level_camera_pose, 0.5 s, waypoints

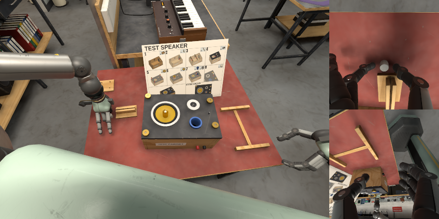R 431 508 147, -57 82 7, -12 0 -99, 70, tips 0 -45 145, 23 44 147, 0 43 147, -23 43 147. L -288 649 375, -1 100 0, -5 0 100, 40, tips 0 29 145, 23 -102 129, 0 -28 146, -23 -102 129. Base. Camera 1472, 0 85 53, 100 0 0
R608627287443582507488500401070t500500500i500500500m500500500r500500500 L428662344499600500495500600040t500500500i500500500m500500500r500500500 B500500500

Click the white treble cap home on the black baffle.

R608627287443582507488501401071r500501500 L428662344499600500495500600024t500492500i500500501m500508500
